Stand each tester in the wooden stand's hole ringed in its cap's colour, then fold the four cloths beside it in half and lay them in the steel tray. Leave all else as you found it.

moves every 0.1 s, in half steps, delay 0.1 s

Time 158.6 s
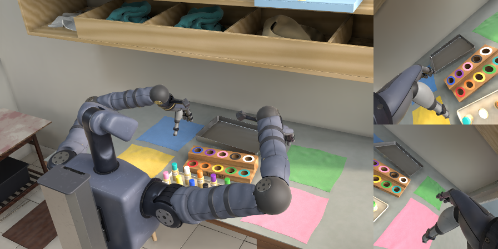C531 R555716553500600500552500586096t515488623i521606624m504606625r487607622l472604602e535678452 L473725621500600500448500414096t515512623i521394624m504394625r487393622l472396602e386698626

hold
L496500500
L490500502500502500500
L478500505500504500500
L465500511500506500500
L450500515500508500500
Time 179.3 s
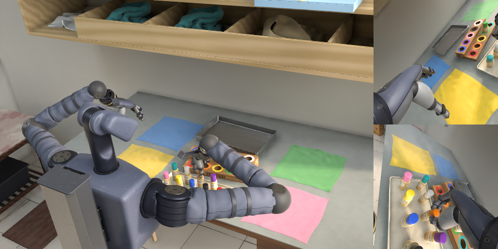C531 R487760586500600500468500595015t516532624i524561625m506562626r490540558l479540553e548729505 L416725636500600500422500437096t515512623i521394624m504394625r487393622l472396602e324709613

R500490500r500501499l500501499
R500482500
R500472500
R500460500t499509497r499501499
R502450501
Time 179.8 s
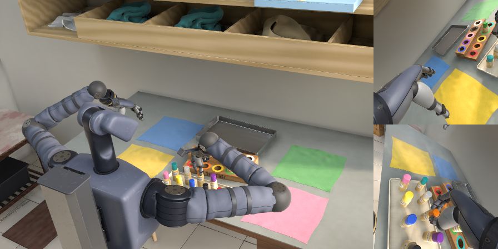C531 R487756586500600500468500595015t516532624i524561625m506562626r490542557l478541551e548727506 L416725636500600500422500437096t515512623i521394624m504394625r487393622l472396602e324709613

R503450517t499511497i499496499m500492497r500501499
R507454538t500513497
R513468560t500513496i499495498m500491496
R515486575
R514498576t500513496i499495499
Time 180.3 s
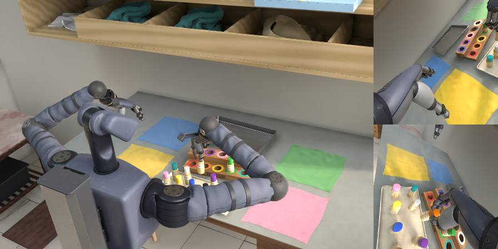C531 R488744594500600500468500595015t515532624i523560625m506562626r490543556l478541551e546722514 L416725636500600500422500437096t515512623i521394624m504394625r487393622l472396602e324709613

R515502575i499496499e482494545
R514512563
R510526546
R505534528
R503532512t499510497i500497499m500493497
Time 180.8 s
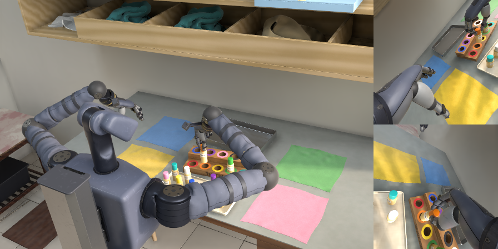C531 R492747613500600499468501595015t515532624i523560625m506562625r490543556l478541551e541722526 L416725636500600500422500437096t515512623i521394624m504394625r487393622l472396602e324709613

R501524503t499509497i500498499
R500516500
R500508500
hold
hold
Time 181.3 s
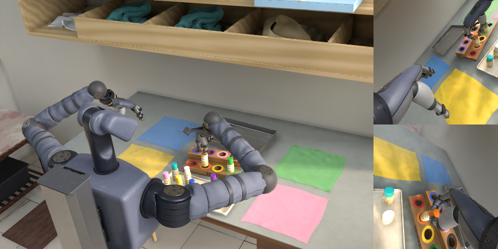C531 R492753614500600500468500595015t515531624i524560625m506562626r490543556l478541551e541725526 L416725636500600500422500437096t515512623i521394624m504394625r487393622l472396602e324709613

hold
R498502499
R498506499
R499508502
R500508500
R500508500
